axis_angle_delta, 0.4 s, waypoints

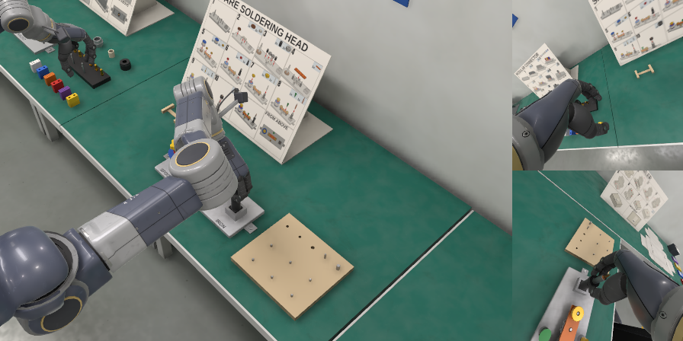R 545 -106 95, 0 0 -100, -10 -100 0, 18, tips 15 29 124, 25 63 125, 6 61 125, -10 43 56, -22 42 51. L 481 399 192, 0 -1 -100, -97 -26 1, 48, tips 15 -15 124, 24 -78 125, 6 -78 125, -10 -40 66, -21 -39 60. Base. Camera 10 -756 1097, 45 49 -74, 73 -68 0

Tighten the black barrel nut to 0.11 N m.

right position: 0.0 0.0 -0.1; rotation: -0.02 0.02 -1.00 3.0; gripper: 0.2; thumb: 0.4 1.6 -0.5; index: -0.2 -1.1 -0.4; middle: 0.0 -0.5 -0.2; ring: 0.0 0.0 0.0; little: 0.0 0.0 0.0
left position: 0.0 0.0 0.0; gripper: 4.9; thumb: 0.0 0.0 0.0; index: 0.0 0.0 0.0; middle: -0.1 0.0 0.0; ring: 0.0 0.0 0.0; little: 0.0 0.0 0.0
base: 0.0 0.0 0.0
